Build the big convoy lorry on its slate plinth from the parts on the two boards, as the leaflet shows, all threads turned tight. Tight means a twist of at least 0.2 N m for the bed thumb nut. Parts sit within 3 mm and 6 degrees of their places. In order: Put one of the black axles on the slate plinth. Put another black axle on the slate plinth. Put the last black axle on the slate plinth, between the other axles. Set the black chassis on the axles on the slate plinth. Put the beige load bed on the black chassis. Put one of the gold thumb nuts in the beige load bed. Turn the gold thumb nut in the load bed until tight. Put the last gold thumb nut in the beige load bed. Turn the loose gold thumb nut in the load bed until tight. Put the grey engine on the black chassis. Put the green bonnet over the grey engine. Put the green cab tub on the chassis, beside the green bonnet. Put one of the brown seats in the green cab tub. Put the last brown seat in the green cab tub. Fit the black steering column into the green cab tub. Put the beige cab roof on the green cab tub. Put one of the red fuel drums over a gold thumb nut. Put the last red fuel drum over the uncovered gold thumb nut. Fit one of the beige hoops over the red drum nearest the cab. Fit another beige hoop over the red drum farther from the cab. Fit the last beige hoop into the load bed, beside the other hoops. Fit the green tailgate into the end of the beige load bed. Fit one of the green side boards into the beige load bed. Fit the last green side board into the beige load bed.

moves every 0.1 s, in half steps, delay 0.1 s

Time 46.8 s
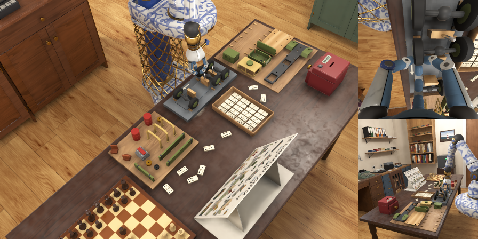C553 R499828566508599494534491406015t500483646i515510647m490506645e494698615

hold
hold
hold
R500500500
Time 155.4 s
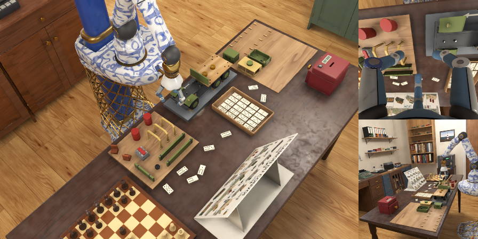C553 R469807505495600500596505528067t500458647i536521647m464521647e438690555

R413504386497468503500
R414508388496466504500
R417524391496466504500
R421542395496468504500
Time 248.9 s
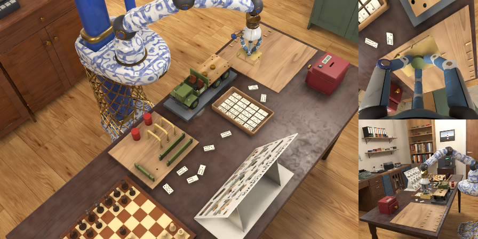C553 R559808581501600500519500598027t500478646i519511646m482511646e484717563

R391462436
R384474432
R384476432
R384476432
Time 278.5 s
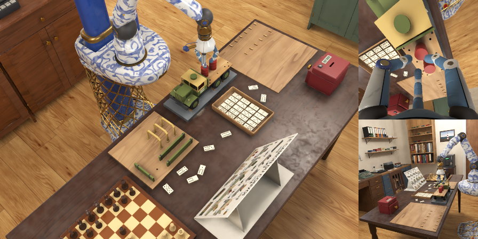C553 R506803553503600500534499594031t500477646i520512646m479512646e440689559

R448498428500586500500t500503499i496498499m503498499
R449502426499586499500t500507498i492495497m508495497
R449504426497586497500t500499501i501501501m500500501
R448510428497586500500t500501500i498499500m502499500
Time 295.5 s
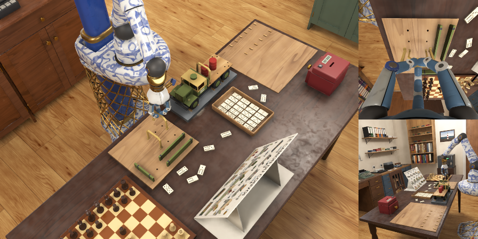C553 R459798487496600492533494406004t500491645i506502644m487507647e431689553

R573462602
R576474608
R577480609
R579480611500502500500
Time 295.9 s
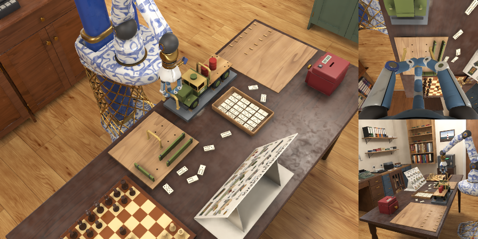C553 R474790508495600492532494406004t500491645i506501644m488508647e431685565

R579480611
R577482609
R577482609
R579482611
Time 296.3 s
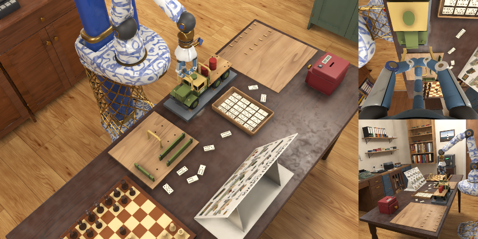C553 R490786531494599491532493405004t500491645i506501644m488508647e432685571

R579482611501502499500
R579486611m515489491
R576506605
R570532597e561518482
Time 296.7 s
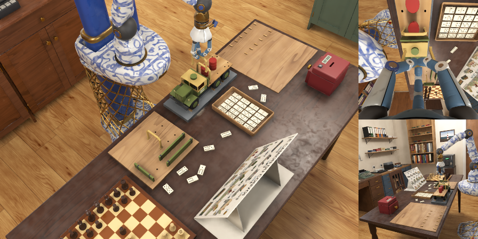C553 R506783554494599491531493405004t500491645i506501644m488507647e439686572

R551570571
R529596544
R515590524503500497500
R510564516
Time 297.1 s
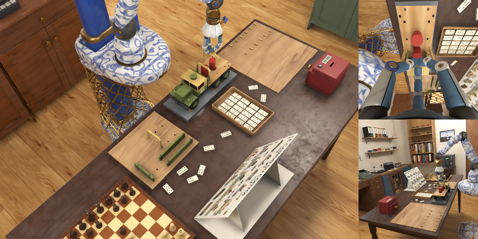C553 R515798567494599492531494405004t500491645i506501644m487507647e452691567

R504534507
R500512503
Ri487497493
hold
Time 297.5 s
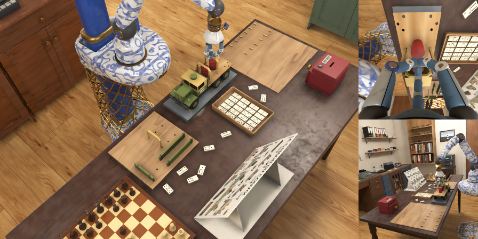C553 R516804568495600492531494405004t500491645i506501644m487507647e455693567

hold
hold
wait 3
R500500500499500501500
R500502500497502503500
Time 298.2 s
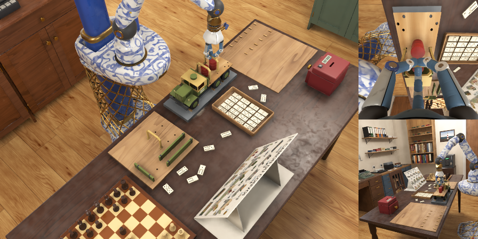C553 R516804568495600492531494405004t500491645i506501644m487507647e455693567

R500504500496502504500
R501506499496502504500
R500506500
R500506500
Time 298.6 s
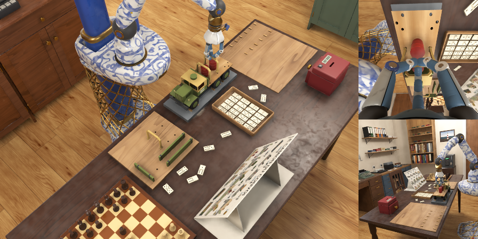C553 R517805568492599490530493405004t500491645i506501644m487507647e457694567

R500506500
R500506500
R500506500
R500508500
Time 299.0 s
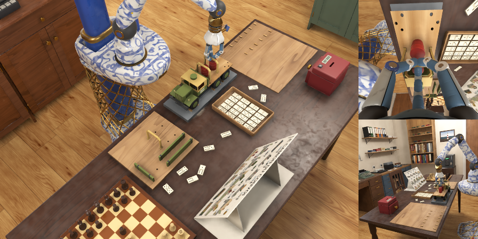C553 R517806568492599490529493405004t500491645i506501644m487507647e458694567

R500508500
R500510500
R499508501
R500500500
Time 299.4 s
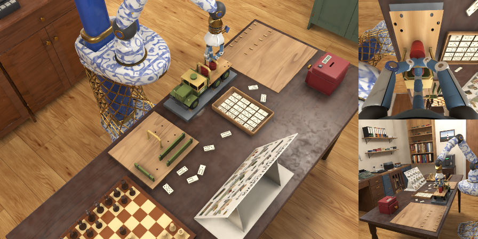C553 R517808568492599490529492405003t500491645i506502644m487507647e459695567

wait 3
Ri487497493
hold
Ri488497494m514489491
Rt500504498i494499497m507495496
Rt500499500i499500500m501500500
Ri501501500m499501500
Rt500498500i501501500m499501500
Rt500498500i502501500m499501500
Rt500497500i503502500m498501500
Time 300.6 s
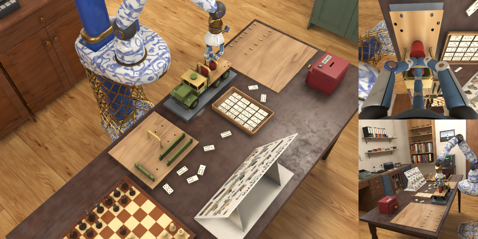C553 R517808568492599490529493405008t500489645i508502645m485509647e459695567

Rt500494500i509506500m495502499
Rt500494501i508506501m497502499
Rt500495501i506505502m499501500
Rt500497501i503503502m501500500
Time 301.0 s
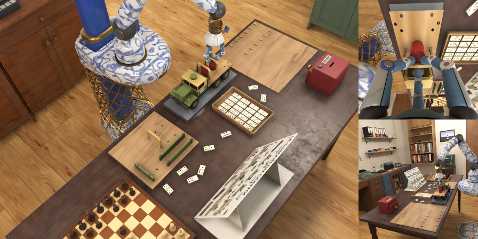C553 R517808568492599490529493405021t500482646i515508645m482510647e459695567

hold
hold
R499474499t500497500i503502500m499501500
R493450493
R468452459
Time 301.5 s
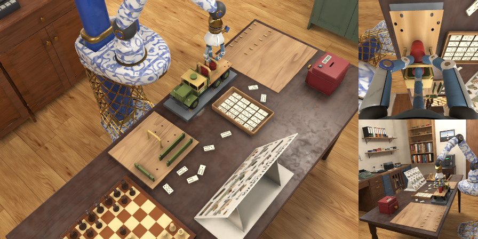C553 R517805568492599490530492405025t500480646i518510647m482510647e455693568

R442470422m499500500
R426486396
R420492391501498501500
R419494389
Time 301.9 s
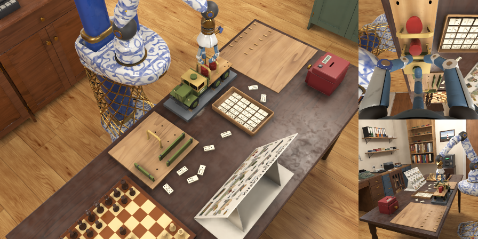C553 R504799551493599490530493405028t500478646i519511647m481511647e443688567

R419494386
R419496386500500500500
R419496389500498500500
R419504389501498501500
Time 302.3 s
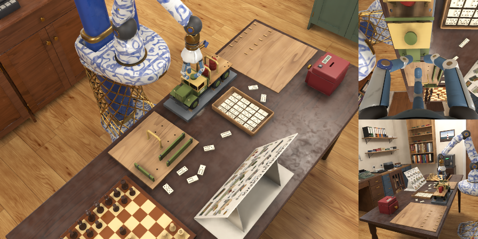C553 R487798528494599491531494405028t500478646i519511647m481511647e434686565

R420514388
R421528389500500500500
R423540394500498500500
R426552396
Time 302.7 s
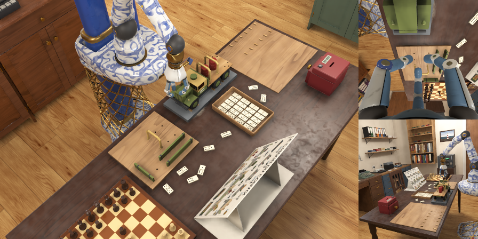C553 R471802504494600493531495405028t500478646i519511647m481511647e433688555

R430562401
R431564405500500500500e493538414
R437560411
R449548429
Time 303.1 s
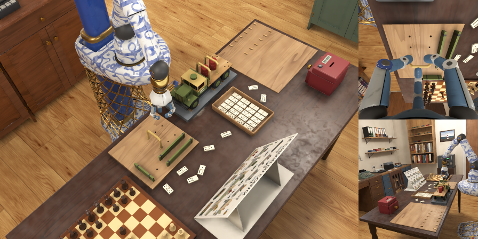C553 R458813486494600494532496405028t500478646i519511647m481511647e433694542

R466532452497498500500
R485516476
hold
hold
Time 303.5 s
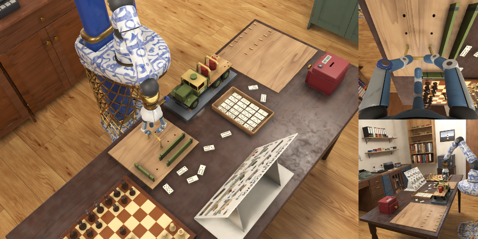C553 R449820475494600493533496406028t500478646i519511647m481511647e431699532

R500500500
hold
hold
hold
R500512500
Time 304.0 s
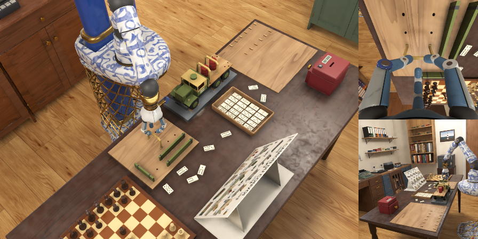C553 R449820475494600493533495406028t500478646i519511647m481511647e432699532

R500526500
R500530500499500499500
R500524500
R500514500
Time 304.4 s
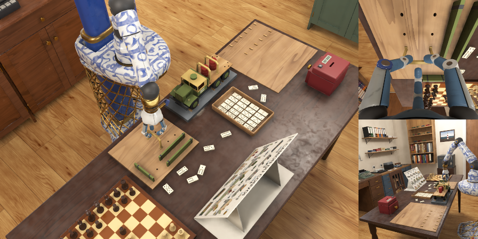C553 R449826475495600492533495406028t500478646i519511647m481511647e433702529

hold
hold
Rt500502500i497499500m503499500
Rt500505500i496498500m505498500
Ri496498500m505497500
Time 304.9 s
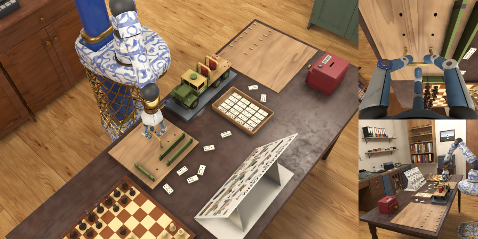C553 R450826475495600492533495406024t500480646i517510647m483510647e433702529

Rt500505500i496497500m505497500
Rt500505500i496497500m505497500
Rt500505500i496497500m505497500
Rt500505500i495498500m501499500
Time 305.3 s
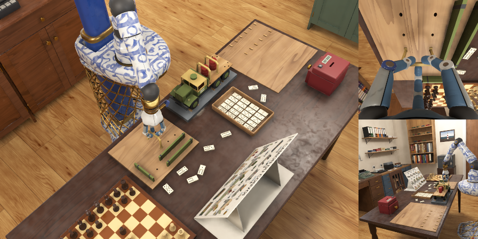C553 R450826475495600492533495406013t500486647i513507647m488507648e433702529

Rt500499500i495498500
Ri494498500
Ri494497500
Ri494497499
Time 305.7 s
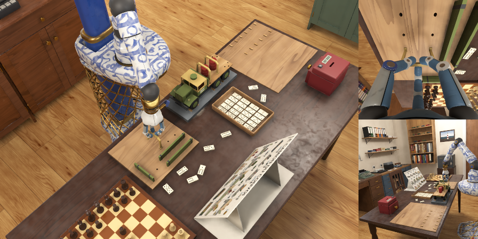C553 R450826475495600492533495406011t500485647i510505648m486507648e433702529

Rt500504499i494497497m507497497
Rt500509496i490495492m513493493
Rt500512494i485493489m518490490
Rm518491489
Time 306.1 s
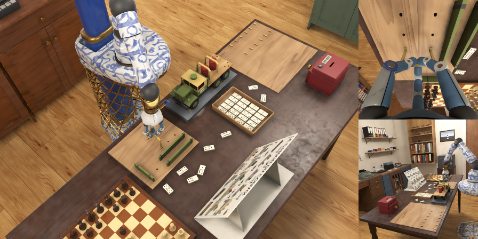C553 R450826475495600492533495406005t500489645i506500645m488507647e433702529

Rm517491490
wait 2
R500482500i487496493
R500458500
R499426501
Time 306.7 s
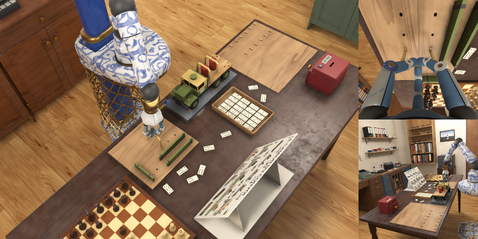C553 R450824475495600492533494406004t500490645i506500645m488507647e432700531

R499402501
R507384510
R521380524i486497493m517490490
R546406558
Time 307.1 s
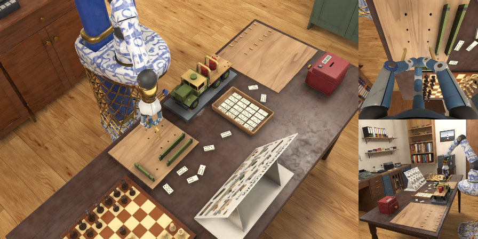C553 R450806476495600492533494406004t500490645i506500645m488507647e429694541

R567442591501502501500
R581466608
R584476611
R583480612
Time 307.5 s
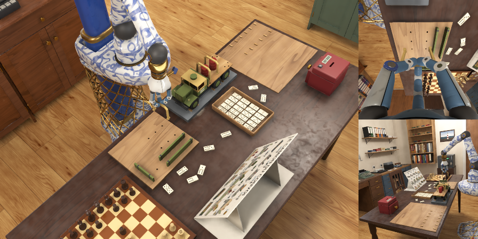C553 R465791495494599492532494406004t500490645i506500645m488507647e429686560

R584482614
R584482614503502500500
R586482612i486498492
R584482614
